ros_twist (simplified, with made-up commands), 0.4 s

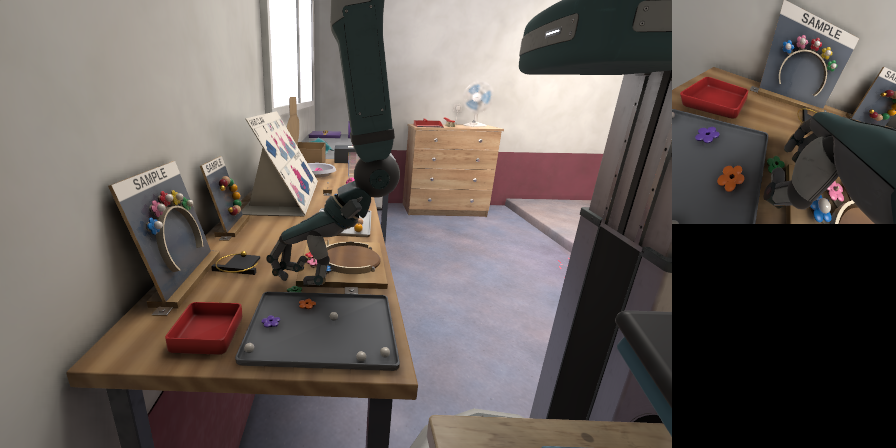R 501 116 12, 7 32 -95, 98 -21 1, 17, tips 17 24 107, 17 70 108, 7 43 74. Base. Camera 340 659 327, 15 -93 -34, -99 -17 1

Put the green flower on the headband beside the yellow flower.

twist: {linear: {x: 0.001, y: 0.001, z: -0.035}, angular: {x: 0.00, y: 0.00, z: 0.00}}
gripper: {position: 0.017}
thumb: {thumb_x: 0.000, thumb_y: 0.000, thumb_z: 0.000}
index: {index_x: 0.000, index_y: 0.000, index_z: 0.000}
middle: {middle_x: 0.000, middle_y: 0.000, middle_z: 0.000}
cmd_vel: {linear: {x: 0.000, y: 0.000}, angular: {z: 0.000}}
